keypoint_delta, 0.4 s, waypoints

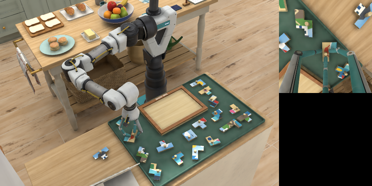R -115 1166 927, 0 100 0, -72 0 69, 27, tips 0 -20 200, 17 10 200, -17 10 199. Base. Camera 1193, -5 69 72, 100 7 0

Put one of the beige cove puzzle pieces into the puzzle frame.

R500502500481500519519500481t500514495i483490494m516490494 B500500500
